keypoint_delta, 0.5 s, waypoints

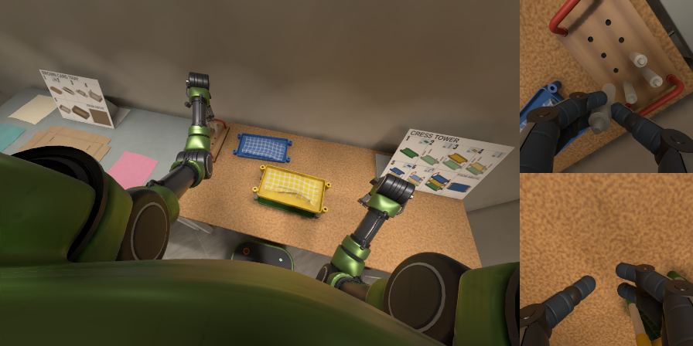R 454 706 244, 0 100 0, -74 0 -67, 21, tips 0 -20 145, 12 18 146, -12 18 147. L -267 674 679, 4 100 -7, -50 8 86, 6, tips 0 12 144, 12 -8 145, -12 -16 146. Base. Camera 870, 0 89 46, 100 0 0

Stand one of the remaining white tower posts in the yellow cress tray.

R500500500504500503497500497t500500500i500500500m500501500 L657443418503500495488501502t500473485i500520490m500527485 B500500500
